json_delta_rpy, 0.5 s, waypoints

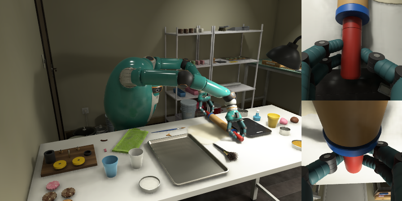R 660 -280 25, 23 -45 -86, 89 46 -1, 18, tips 0 -17 143, 12 17 146, -12 20 145. L 500 35 29, 26 -52 -81, -89 -45 0, 19, tips 0 18 144, 12 -18 146, -12 -17 147. Base. Camera 444 -1503 652, -21 92 -33, 98 21 -3

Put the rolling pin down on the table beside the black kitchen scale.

{"right": {"position": {"x": 5.3, "y": 3.0, "z": 0.0}, "rotation": {"roll": 0.2, "pitch": 0.1, "yaw": -0.1}, "grip": 0.20, "thumb": {"thumb_x": 0.0, "thumb_y": -4.5, "thumb_z": -0.3}, "index": {"index_x": 0.0, "index_y": 4.2, "index_z": -0.1}, "middle": {"middle_x": 0.0, "middle_y": 3.8, "middle_z": -0.5}}, "left": {"position": {"x": 6.7, "y": 2.9, "z": 0.9}, "rotation": {"roll": 0.5, "pitch": 0.3, "yaw": 0.1}, "grip": 0.20, "thumb": {"thumb_x": 0.0, "thumb_y": 4.5, "thumb_z": 0.2}, "index": {"index_x": 0.0, "index_y": -3.7, "index_z": 0.2}, "middle": {"middle_x": 0.0, "middle_y": -4.0, "middle_z": 0.3}}}
